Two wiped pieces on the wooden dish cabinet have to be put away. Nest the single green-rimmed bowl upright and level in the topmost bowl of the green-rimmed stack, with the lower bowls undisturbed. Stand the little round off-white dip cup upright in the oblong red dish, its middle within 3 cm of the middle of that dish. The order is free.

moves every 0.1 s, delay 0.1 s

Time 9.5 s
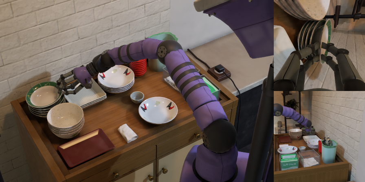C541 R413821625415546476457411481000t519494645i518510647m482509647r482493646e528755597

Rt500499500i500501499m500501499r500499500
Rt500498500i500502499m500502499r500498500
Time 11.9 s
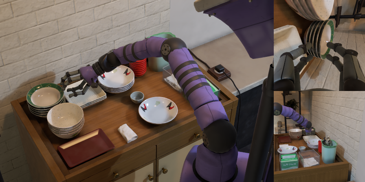C541 R420821627416548476455412481043t519470647i518529647m482528646r482471647e531751597

R504480501503500484500m500505500r500495500
R502481501503500484500
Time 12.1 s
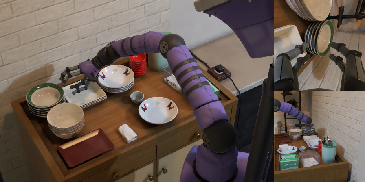C541 R422815628423560478444420479059t519462647i518537647m482537646r482463647e526742590

R501481501503500484500
R501482500503501484500
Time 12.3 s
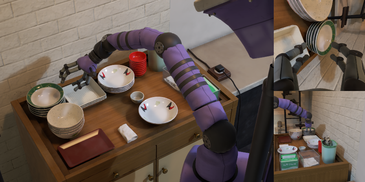C541 R423811628431569479435428477060t519462647i518538647m482538646r482462647e522739586

R501482500504501484500
R501481501504500485500
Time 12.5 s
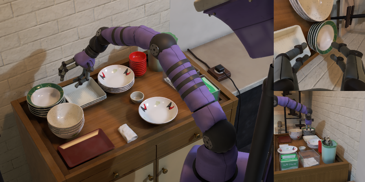C541 R423809628437575481428434476060t519462647i518538647m482538646r482462647e519738583

R502482501503500488500
R502487500502500492500
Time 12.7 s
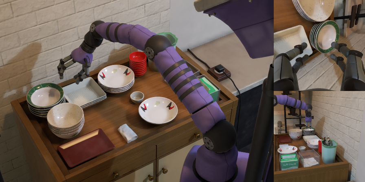C541 R424805628446583484421444474060t519462647i518538647m482538646r482462647e515738580

R501493500
R500498500500500499500
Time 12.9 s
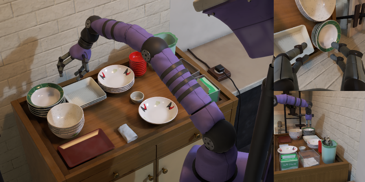C541 R424801628452587485418450474060t519462647i518538647m482538646r482462647e512739578

hold
R500501499
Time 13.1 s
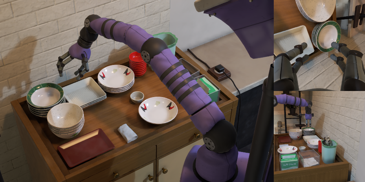C541 R424801628453587485417450473060t519462647i518538647m482538646r482462647e512740578

R500500500
R506500502t500495500i500505500m500506500r500494500
